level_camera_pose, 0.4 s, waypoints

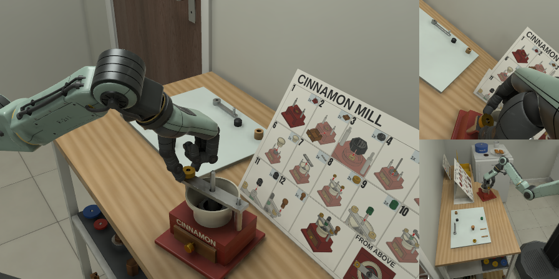R -44 520 686, 0 100 0, 81 0 58, 9, tips 16 37 149, 24 76 150, 8 54 83, -14 50 75. Base. Camera 668, 0 55 83, 100 0 0
R489630422500600500581500558009t500500500i500500500m500500500r500500500 B500500500

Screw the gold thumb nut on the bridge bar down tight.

R489630422500600500581500558014t506496500i496505500m500500499
